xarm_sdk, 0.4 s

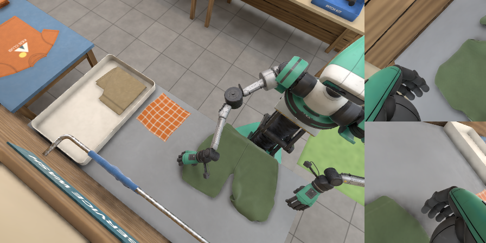R 677 -314 42, 1 0 -100, 60 -80 1, 52, tips 14 13 125, 21 80 125, 4 80 125, -13 81 122, -27 83 109. L 470 192 164, 6 0 -100, -100 8 -6, 51, tips 15 -14 125, 21 -80 125, 4 -80 126, -13 -81 122, -28 -83 109. Base. Camera 938 -213 1234, -34 -23 -91, -67 74 6
right.set_servo_cartesian([677.4, -313.9, 41.7, 179.7, -0.5, 36.6])
right.set_gripper_position(462)
right.move_thumb(14.4, 13.0, 124.5)
right.move_index(21.3, 80.2, 125.3)
right.move_middle(3.9, 80.2, 125.5)
right.move_ring(-12.8, 80.9, 122.0)
right.move_little(-27.1, 83.2, 109.4)
left.set_servo_cartesian([470.5, 191.8, 163.7, -176.8, 0.1, -94.6])
left.set_gripper_position(455)
left.move_thumb(14.8, -13.6, 124.6)
left.move_index(21.3, -80.2, 125.4)
left.move_middle(4.0, -79.8, 125.7)
left.move_ring(-12.7, -81.1, 121.9)
left.move_little(-27.8, -82.8, 109.4)
base.move(0.0, 0.0, 0.0)

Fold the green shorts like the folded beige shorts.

right.set_servo_cartesian([677.6, -313.8, 20.2, 179.6, -0.5, 36.6])
right.set_gripper_position(464)
right.move_thumb(14.6, 13.5, 124.4)
right.move_index(21.2, 80.1, 125.4)
right.move_middle(3.9, 79.9, 125.1)
right.move_ring(-12.7, 80.6, 122.1)
right.move_little(-27.5, 82.3, 109.4)
left.set_servo_cartesian([470.3, 191.7, 163.8, -176.8, 0.1, -94.6])
left.set_gripper_position(460)
left.move_thumb(14.9, -13.2, 124.6)
left.move_index(21.3, -79.9, 125.4)
left.move_middle(4.1, -79.1, 125.7)
left.move_ring(-12.7, -80.7, 121.9)
left.move_little(-27.7, -82.9, 109.4)
base.move(0.1, 0.0, 0.0)
